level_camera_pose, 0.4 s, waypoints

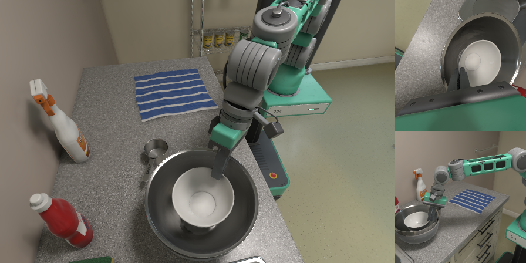R 59 443 257, -16 95 -26, -51 -31 -80, 3. Camera 571, 2 75 66, 100 -2 0
R515611314484595474449469420003

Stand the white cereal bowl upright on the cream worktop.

R515596317483595473448468421000
